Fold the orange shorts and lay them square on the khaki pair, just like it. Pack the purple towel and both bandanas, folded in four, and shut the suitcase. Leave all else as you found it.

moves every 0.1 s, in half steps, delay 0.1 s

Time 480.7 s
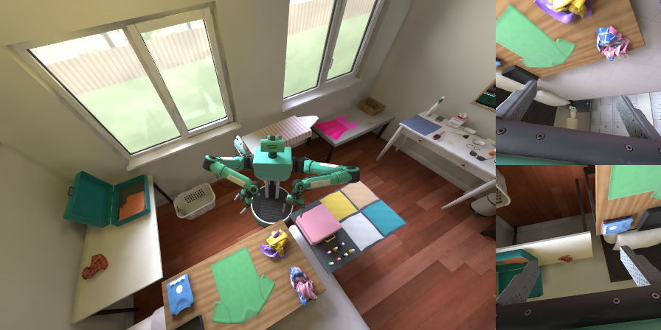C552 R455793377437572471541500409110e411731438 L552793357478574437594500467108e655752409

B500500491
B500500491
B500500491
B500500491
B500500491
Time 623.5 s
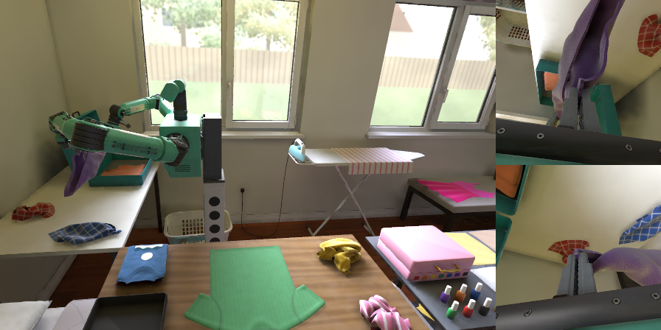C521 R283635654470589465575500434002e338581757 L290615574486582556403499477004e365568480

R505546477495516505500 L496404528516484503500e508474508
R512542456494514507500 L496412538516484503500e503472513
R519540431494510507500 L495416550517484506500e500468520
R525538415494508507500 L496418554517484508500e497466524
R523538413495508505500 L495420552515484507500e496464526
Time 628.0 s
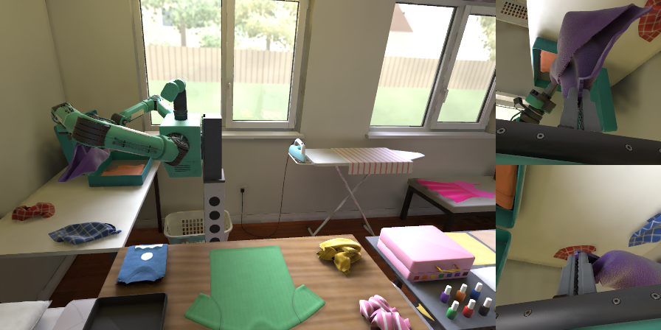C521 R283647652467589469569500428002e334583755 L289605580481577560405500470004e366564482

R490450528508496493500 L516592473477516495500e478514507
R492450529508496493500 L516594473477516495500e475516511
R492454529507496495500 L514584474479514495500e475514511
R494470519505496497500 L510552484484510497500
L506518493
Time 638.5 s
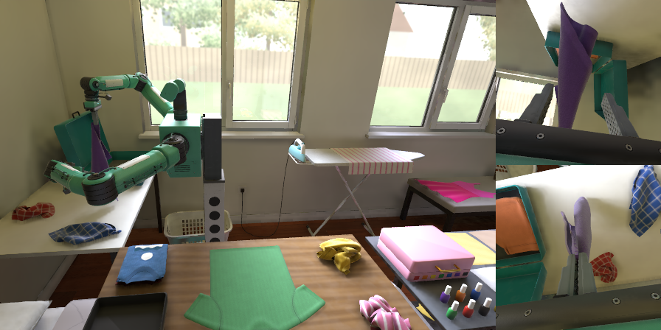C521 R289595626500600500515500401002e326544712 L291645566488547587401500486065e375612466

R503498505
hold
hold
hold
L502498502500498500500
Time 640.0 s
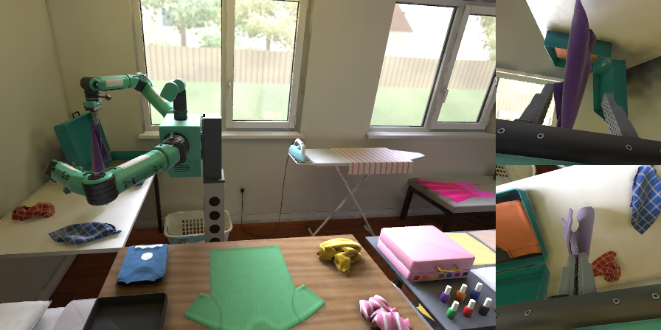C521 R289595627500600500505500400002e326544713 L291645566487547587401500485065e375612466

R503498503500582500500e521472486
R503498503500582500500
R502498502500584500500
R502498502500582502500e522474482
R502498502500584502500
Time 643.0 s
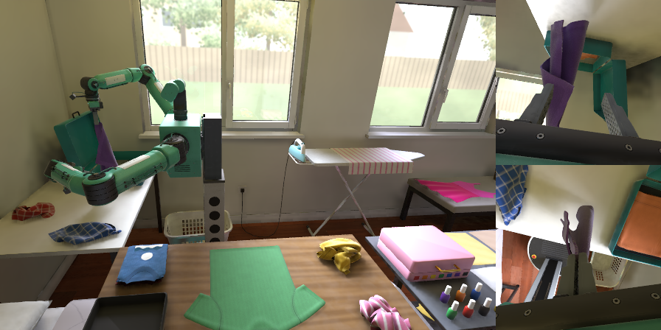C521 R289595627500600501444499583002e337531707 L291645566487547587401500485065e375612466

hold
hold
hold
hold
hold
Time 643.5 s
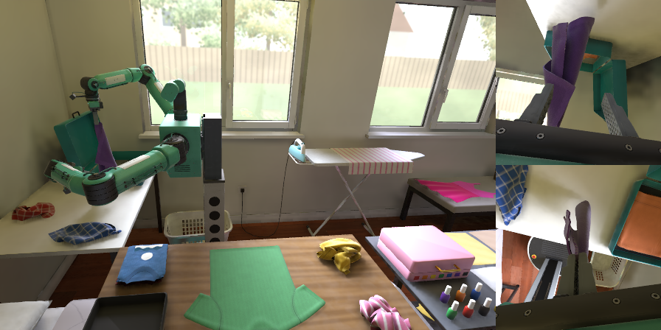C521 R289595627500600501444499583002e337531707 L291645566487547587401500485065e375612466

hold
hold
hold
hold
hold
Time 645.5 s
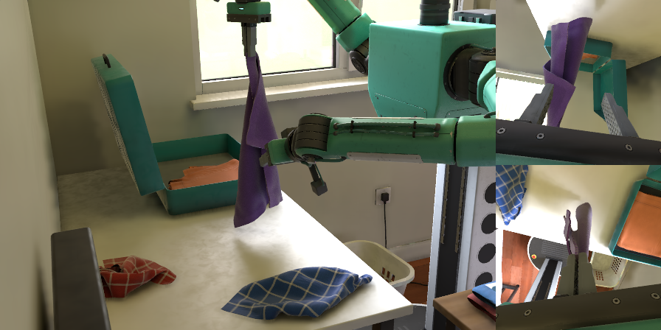C519 R498551604500600501430499571002e530486691 L511601544471547583406500467065e613568462

hold
hold
hold
hold
hold
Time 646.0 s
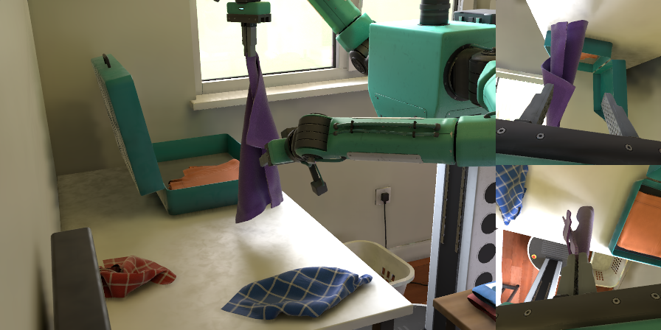C519 R498551604500600501430499571002e530486691 L511601544471547583406500467065e613568462

hold
hold
hold
hold
hold
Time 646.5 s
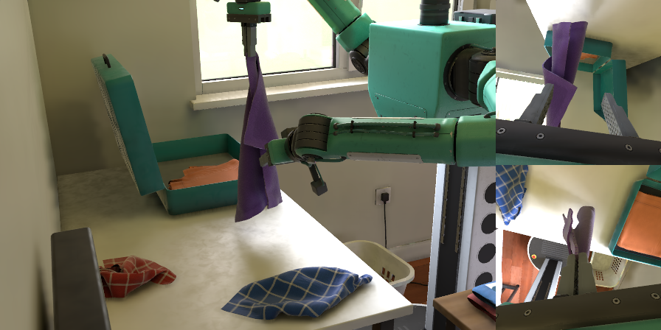C519 R498551604500600501430499571002e530486691 L511601544471547583406500467065e613568462

hold
hold
hold
hold
hold
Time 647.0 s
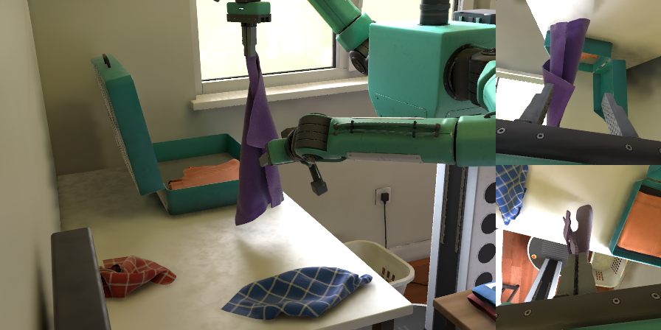C519 R498551604500600501430499571002e530486691 L511601544471547583406500467065e613568462

hold
hold
hold
hold
hold
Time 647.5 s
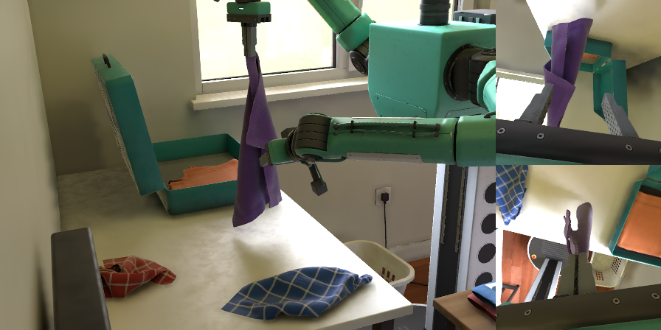C519 R498551604500600501430499571002e530486691 L511601544471547583406500467065e613568462

hold
hold
hold
hold
L483494514497514501497
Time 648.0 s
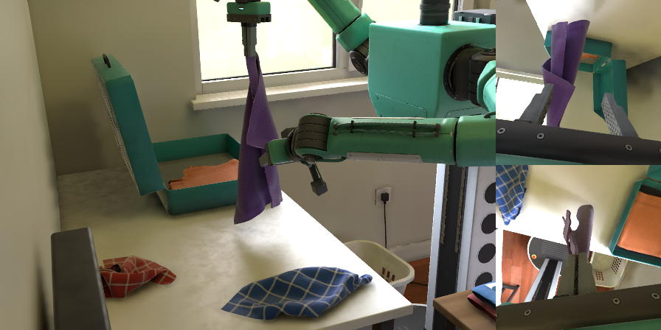C519 R498551604500600501430499571002e530486691 L511601544471547583406500467065e613568462

L464490528497528501500
R498500504 L452490536496534498497e400500535
L453490534496534498493e399496542
L457488534496532500500e404496546
L460488533496532500497e406498551
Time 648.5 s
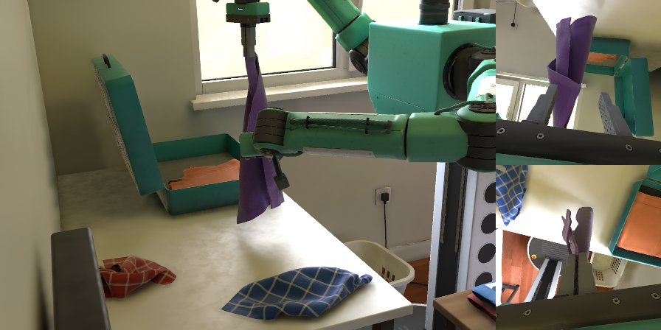C519 R498551604500600501430500571002e530486691 L501599551493549587400500492055e595568468

L458486532496532500500e405502559
L456488531496534500497e405514568
L454490530496534500500e406516577
L458490532497532501500e411500579
L476490540497534501500
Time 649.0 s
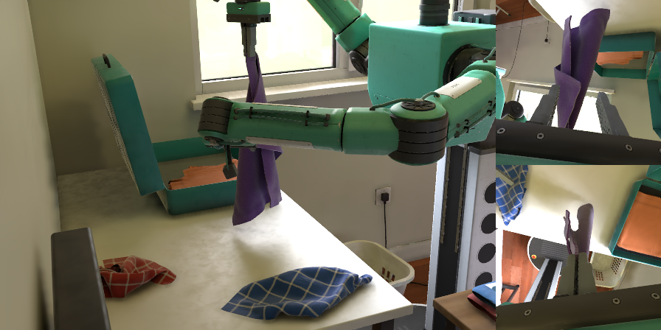C519 R498551604500600501430499571002e530487691 L489597558519552583402500522049e571569484

L496488550497538501496
L504488556499540502500
L504490556500540500500
L503490554500538500500
L503490554500538500496
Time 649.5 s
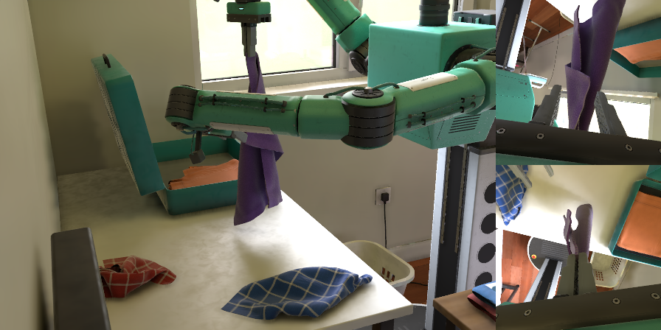C519 R498551604500600501430499571002e531487691 L487594570543553573414500551045e553567504

L503490554500540500500e451486603
L503490549500536500500e456476601
L504490532500522500500
L504496511500508500500
hold
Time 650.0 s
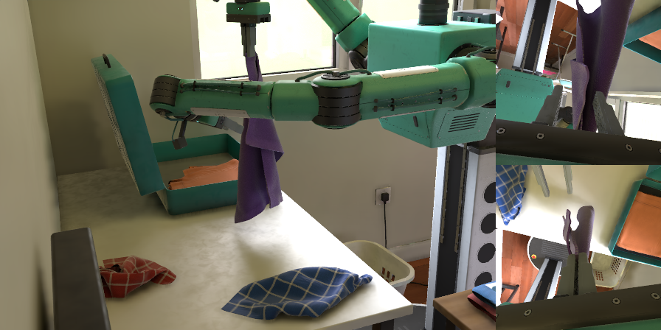C519 R498551605500600500430500571002e530486691 L487592583564553556434500575041e542563525

hold
hold
hold
hold
L506498501
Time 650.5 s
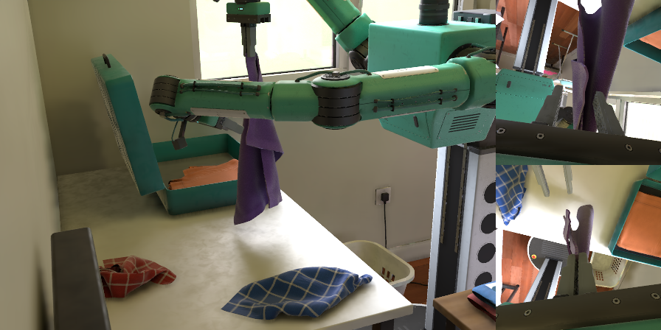C519 R498551604500600500430500571002e530486691 L487592582564553556434500575041e542564526

hold
hold
hold
hold
hold
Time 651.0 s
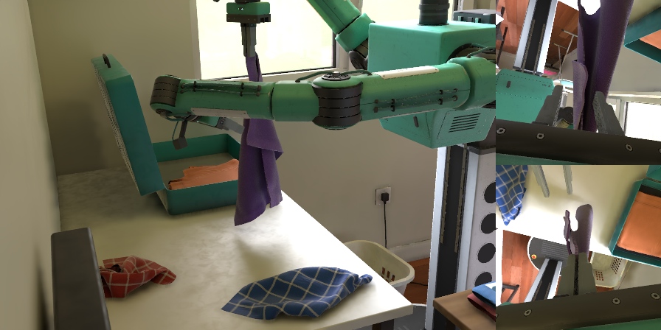C519 R498551604500600500430500571002e530486691 L487592583564553556434500575041e542564525

hold
hold
hold
hold
hold
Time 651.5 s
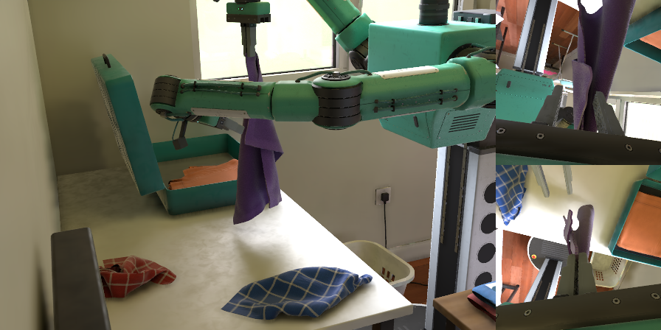C519 R498551604500600500430500571002e530486691 L487592583564553556434500575041e542564525

hold
hold
hold
hold
hold
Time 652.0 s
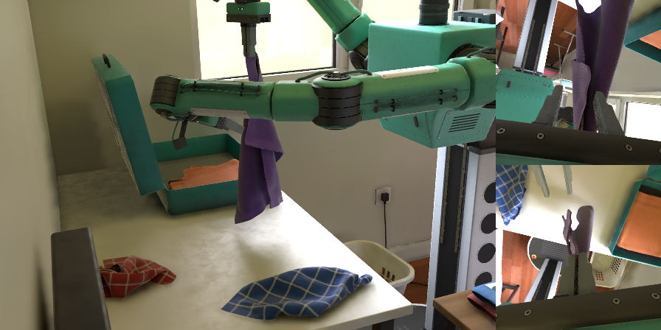C519 R498551604500600500430500571002e530486691 L487592583564553556434500575041e542564525

hold
hold
hold
hold
hold
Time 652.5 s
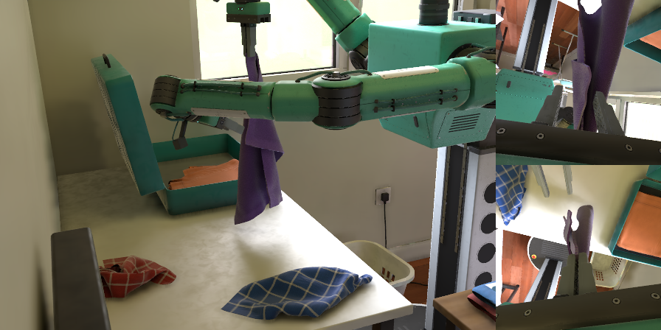C519 R498551604500600500430500571002e530486691 L487592583564553556434500575041e542564525

hold
hold
hold
hold
hold
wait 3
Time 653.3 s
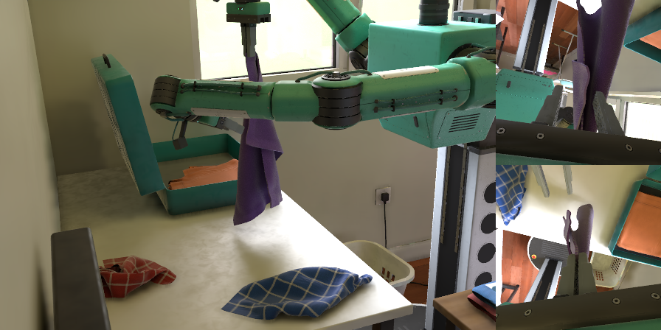C519 R498551604500600500430500571002e530486691 L487592583564553556434500575041e542564525

L518512514499500502497
L533524529499500502496
L541530535
L539530536500500500497
L539530536e505518489
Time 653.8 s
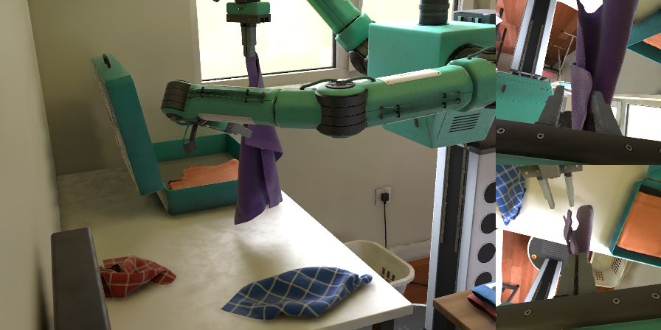C519 R498551604500600500430500571002e530486691 L493597588563553556434500575035e544567521

L537528536e503516493
L524516521e501512498
Le498508504
hold
L503498499500500500489
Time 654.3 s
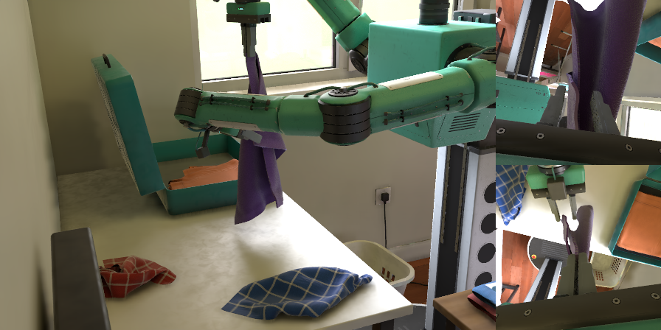C519 R498551604500600500430500571002e530486691 L499602594564553556434500575034e545570518

hold
hold
hold
L503498499500500500488
hold
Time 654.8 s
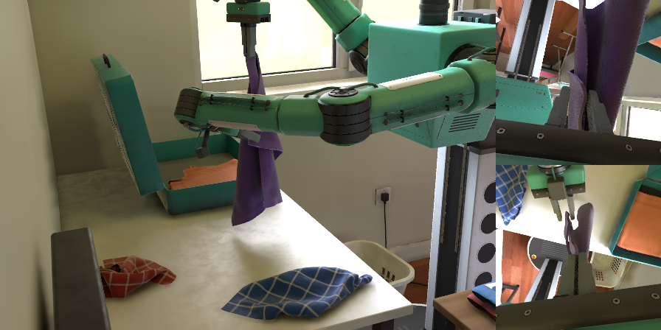C519 R498551604500600500430500571002e530486691 L499602594564553556434500575014e545570518

L504498500500500500494
L504498502500500500494
hold
hold
hold
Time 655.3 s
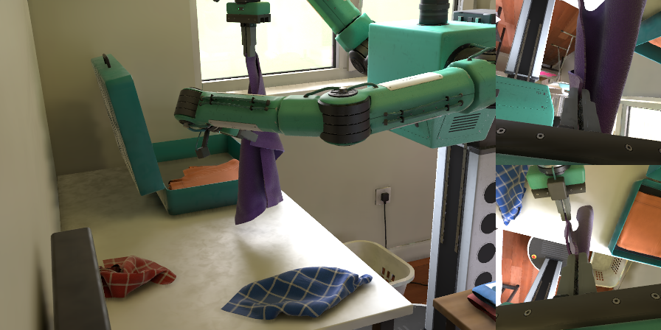C519 R498551604500600500430500571002e530486691 L499602594564553556434500575003e545570518

hold
hold
hold
hold
hold
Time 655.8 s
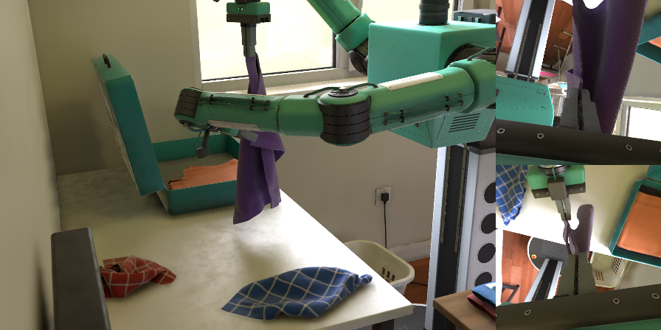C519 R498551604500600500430500571002e530486691 L499602594564553556434500575003e545570518

hold
hold
hold
hold
hold
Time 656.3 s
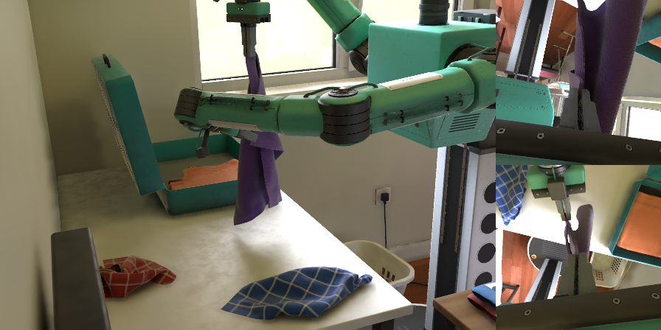C519 R498551604500600500430500571002e530486691 L499602594564553556434500575003e545570518

hold
hold
hold
hold
hold
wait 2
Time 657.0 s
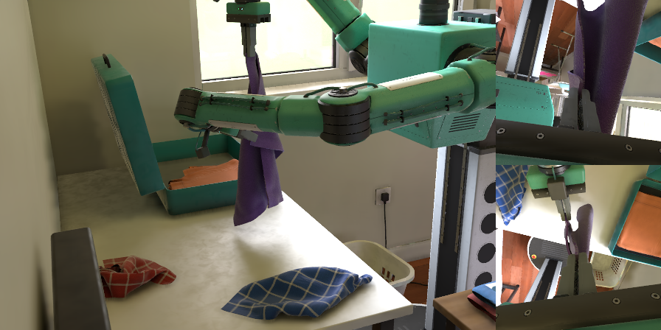C519 R498551604500600500430500571002e530486691 L499602594564553556434500575003e545570518

hold
hold
hold
hold
hold
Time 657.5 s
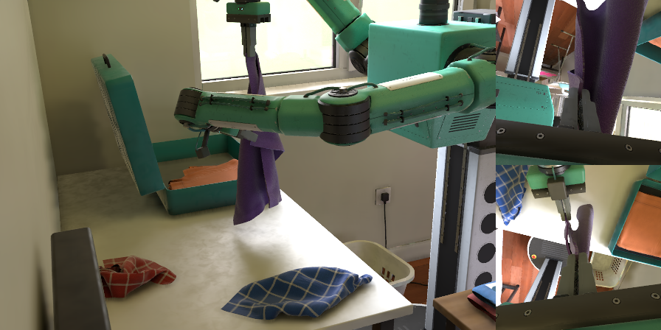C519 R498551604500600500430500571002e530486691 L499602594564553556434500575003e545570518

hold
hold
hold
hold
hold
hold
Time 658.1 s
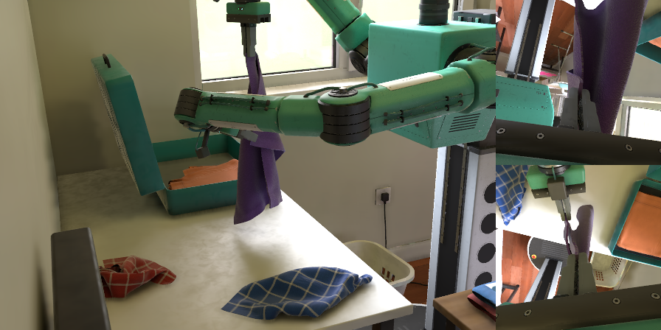C519 R498551604500600500430500571002e530486691 L499602594564553556434500575003e545570518

hold
hold
hold
hold
hold
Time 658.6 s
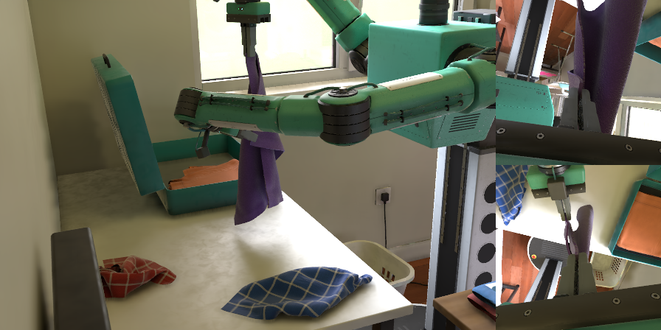C519 R498551604500600500430500571002e530486691 L499602594564553556434500575003e545570518

hold
hold
hold
hold
hold
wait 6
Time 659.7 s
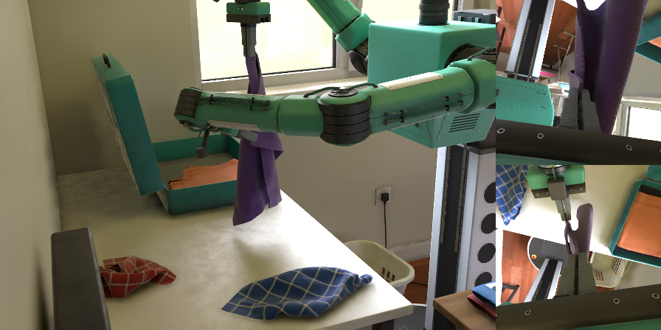C519 R498551604500600500430500571002e530486691 L499602594564553556434500575003e545570518

hold
hold
hold
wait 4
L503498497
hold
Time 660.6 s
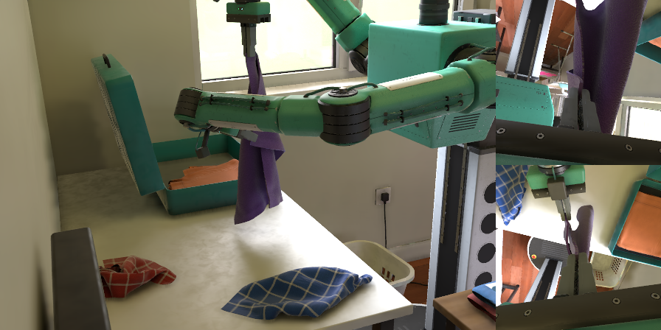C519 R498551604500600500430500571002e530486691 L499602594564553556434500575003e545570518

hold
hold
hold
hold
hold
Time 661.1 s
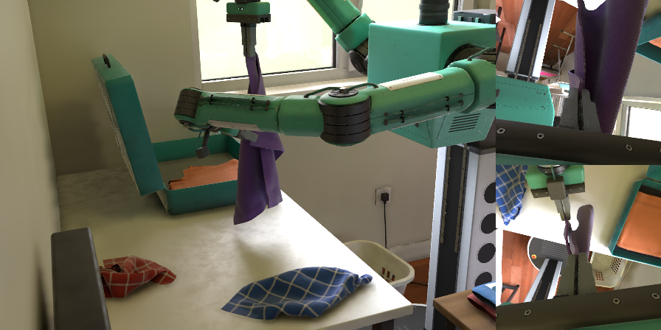C519 R498551604500600500430500571002e530486691 L499602594564553556434500575003e545570518

hold
hold
hold
hold
hold
R499500502500490500500 L506492487498488504500
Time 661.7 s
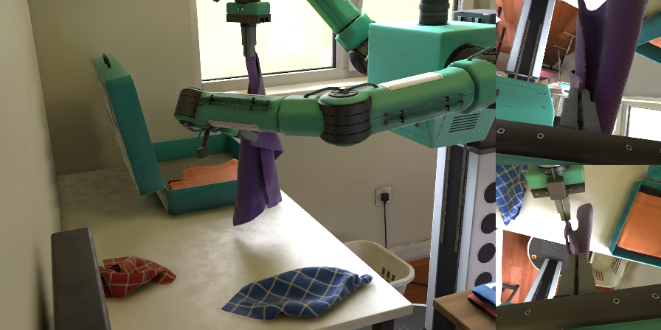C519 R498551604500600500430500571002e530486691 L499602594564553556434500575003e545570518

R496504505500480500500 L510486476495478507500
R495506507500474500500 L512482466492472508500e530478435
R495506507500472500500 L512482468493472506500e536476437
R494506508500472500500 L511482470493472506500
R494508508500472500500 L511482470493472506500
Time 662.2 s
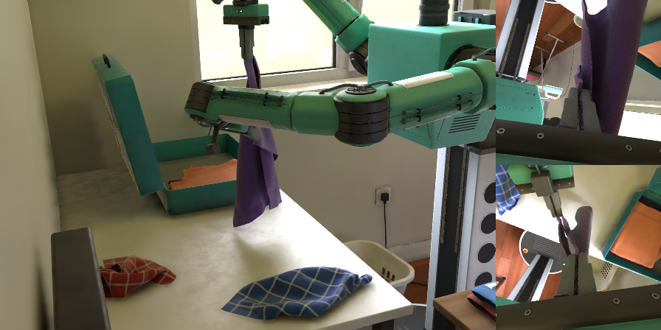C519 R497553605500600500419500558002e528489693 L500600588551558563422500562003e552566505

R494508508500472500500 L511484470491472505500
R494506508498472499500 L509482469491472505500
R491506511500472500500 L505476474491472505500
R487506516500474500500 L502468479489472504500e531462468
R484508517500474500500e488516508 L501464483488472503500
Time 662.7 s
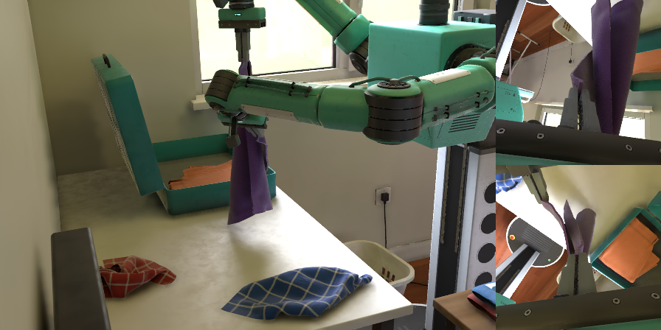C519 R494555608500600500407500536002e524494696 L502595580531565569408500540003e563561491

R483508519500474500500 L499462482488470503500
R484506517499472502500 L500462480488470503500
R485506515500472500500 L500462480488470503500
R485506515500474500500 L500462480489470504500
R485508515500474500500 L498464480488472502500
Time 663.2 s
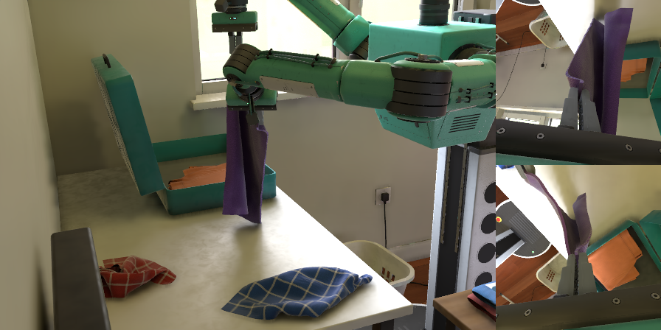C519 R489557612500600500401500513002e521498700 L502586575510573567401500514003e571550484

R488508512502474501500 L496462483485474500500
R487510510502476501500 L494458489483476499500
R488510508500476500500 L492456492483476499500e505442513
R488510508499476502500 L492458492482476497500
R488510508499476502500 L492456492482476497500
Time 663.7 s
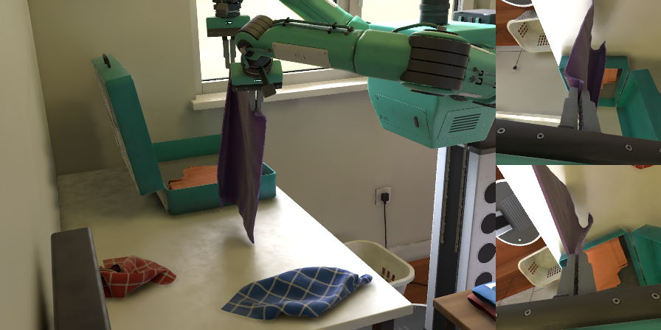C519 R485560615501600500400501490002e518502702 L500576571495582558400500490003e576537483

R489510506500476500500 L493458491481476498500
R486510507500476500500e490512498 L493456491481476498500
R489510506500476500500 L495458491484478497500
R493504506 L498472495490486498500
hold
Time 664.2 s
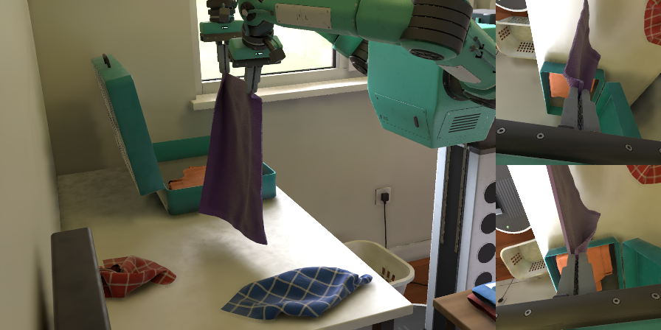C519 R481563616500600500405500469002e516506703 L498565569486590542405500469003e577523488

hold
R502498501502498501500
R504498502 L503498497
R504498502
hold
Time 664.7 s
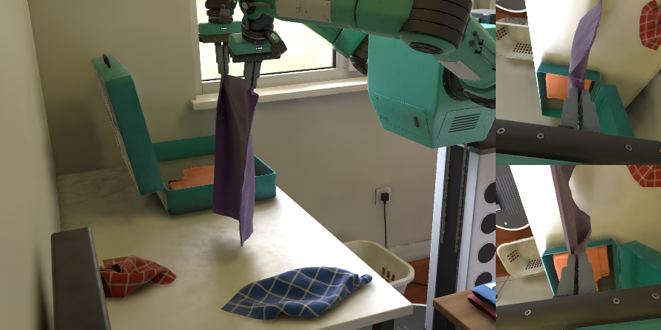C519 R481564616500600500406500467002e515506703 L497563569486591540406500467003e577522489

hold
hold
hold
hold
hold
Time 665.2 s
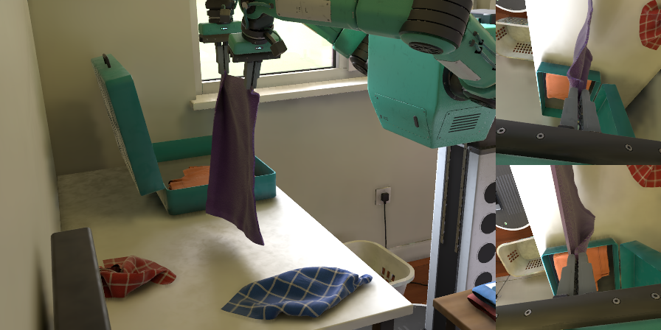C519 R481564616500600500406500467002e515506703 L497563569486591540406500467003e577522489

hold
hold
hold
hold
hold
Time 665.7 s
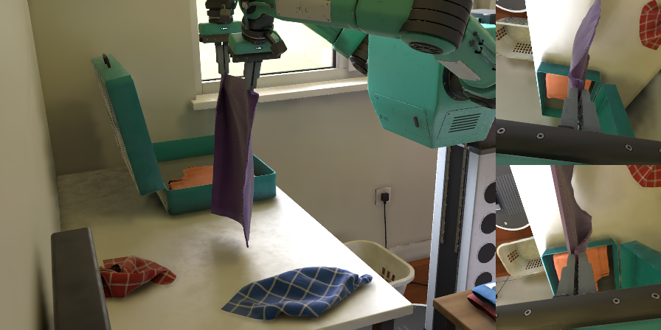C519 R481564616500600500406500467002e515506703 L497563569486591540406500467003e577522489

hold
hold
hold
hold
hold
